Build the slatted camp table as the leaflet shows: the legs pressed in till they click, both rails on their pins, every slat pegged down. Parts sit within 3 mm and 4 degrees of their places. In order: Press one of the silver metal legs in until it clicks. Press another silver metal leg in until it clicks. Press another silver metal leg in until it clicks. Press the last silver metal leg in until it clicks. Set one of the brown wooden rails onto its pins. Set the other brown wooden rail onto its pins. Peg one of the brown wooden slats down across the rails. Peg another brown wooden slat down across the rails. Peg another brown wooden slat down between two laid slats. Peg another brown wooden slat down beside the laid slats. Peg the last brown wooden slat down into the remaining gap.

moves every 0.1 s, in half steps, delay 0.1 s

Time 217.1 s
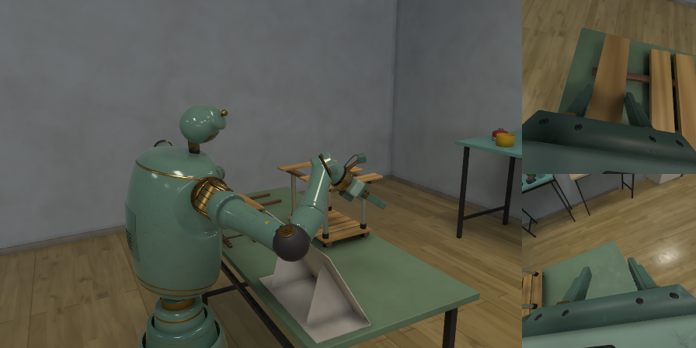C516 R586617567578560516520500402066e513615501 L427685800478580555592499538057e383605742

L569406503486524492500
L573410498488524491500
L577416492489526493500
L581418487490526492500
L584420480493528492500
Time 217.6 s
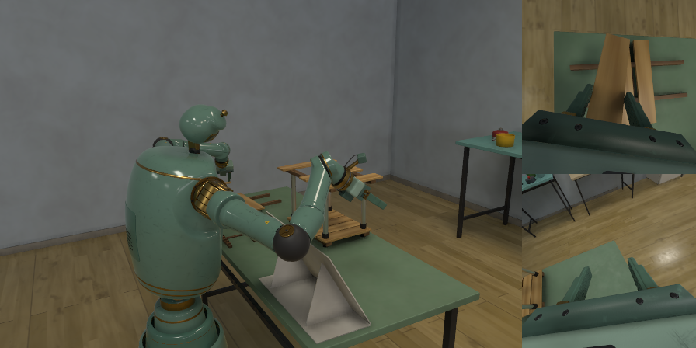C516 R586617567578560516520500402066e513615501 L445662800494588547598497517057e384603742

L585422475495528491500e543538514
L588426471496528493500
L590430467498528492500
L591436462499530494500
L591440457500530493500
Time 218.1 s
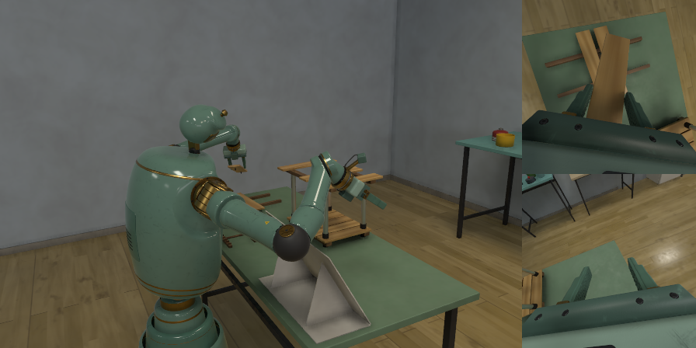C516 R586617567578560516520500402066e513615501 L468642793512590541599491492057e397613746

L592442452500530493500
L593446449503530493500
L591452446505530492500
L594456442505528492500
L591462439506528494500
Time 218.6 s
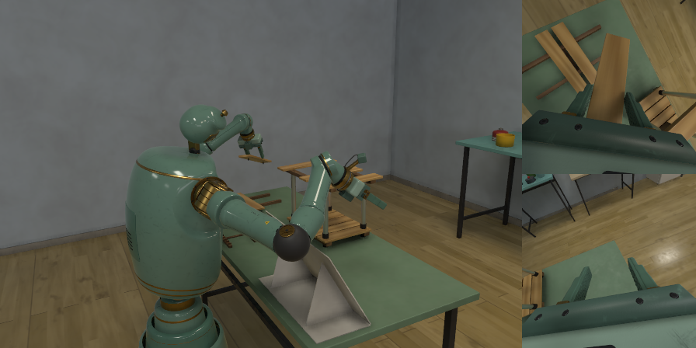C516 R586617567578560516520500402066e513615501 L492628781527589537593486466057e417617747

L592464436509528495500
L591468434509528495500
L590472432508526493500
L589476431509526492500
L588480429510526494500
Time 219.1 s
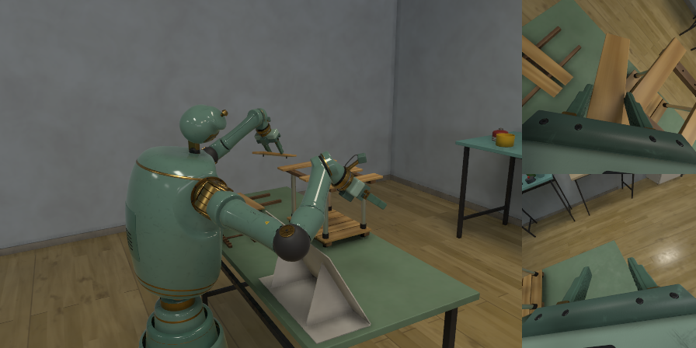C516 R586617567578560516520500402066e513615501 L516619764540585534581485443057e436616743

L588482425511524496500
L587486423512524493500
L585490424512522493500
L584494422513522495500
L583496420513520495500
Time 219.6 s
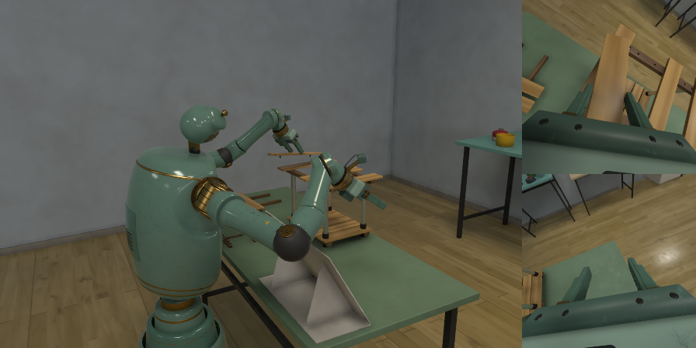C516 R586617567578560516520500402066e513615501 L539616745551580533566488426057e454616734

L582500419513520495500
L580504420511520496500
L578510421511518496500
L576514417512516493500
L575518418513516495500
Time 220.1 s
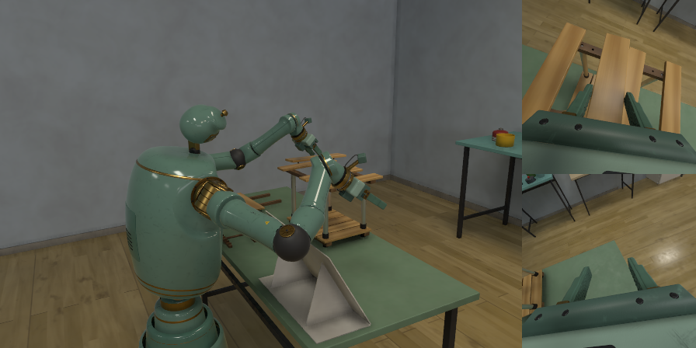C516 R586617567578560516520500402066e513615501 L561616725559575531552495415057e470615721

L571524420510512497500
L566528423505506497500
L549530441
L530528461
L515522482
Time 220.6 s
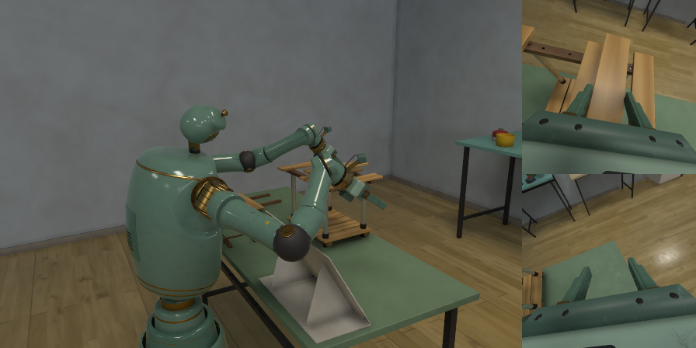C516 R586617567578560516520500402066e513615501 L579623705563571532544501410057e481614706

L507512491
L502504496
hold
hold
hold
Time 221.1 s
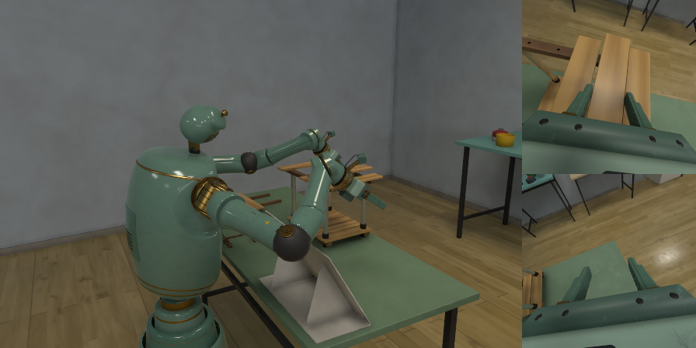C516 R586617567578560516520500402066e513615501 L581626702563571531544500410057e482615703

hold
hold
L497498499
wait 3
L498506501499500498500
L498514501
L498518501
L500514500
L500512500
